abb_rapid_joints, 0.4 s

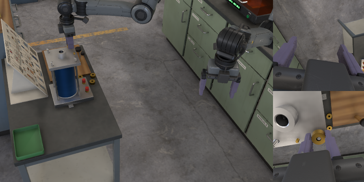R joints -1 13 98 78 -24 -92 -11, 12 -711 279, 0 0 -100, -89 -46 0, 31. L joints 24 -12 -38 89 13 -115 28, 461 -55 455, 0 0 -100, 0 -100 0, 94. Torso joints 708. Base. Camera 1310 -266 1191, -74 -6 -67, -11 99 4
T_ROB_R: MoveAbsJ [-1.3,13.4,97.8,78.0,-23.5,-91.7,-11.2], vmax, fine, tool0;
T_ROB_R: g_MoveTo 30.5;
T_ROB_L: MoveAbsJ [23.7,-12.3,-38.0,88.5,12.8,-115.1,27.7], vmax, fine, tool0;
T_ROB_L: g_MoveTo 94.0;
Set_torso [708.5];
Set_base [0.0,0.0,0.0];

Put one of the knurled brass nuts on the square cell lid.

T_ROB_R: MoveAbsJ [-1.3,13.1,96.8,77.9,-18.0,-91.1,-4.7], vmax, fine, tool0;
T_ROB_R: g_MoveTo 21.8;
Set_base [0.1,0.0,0.0];
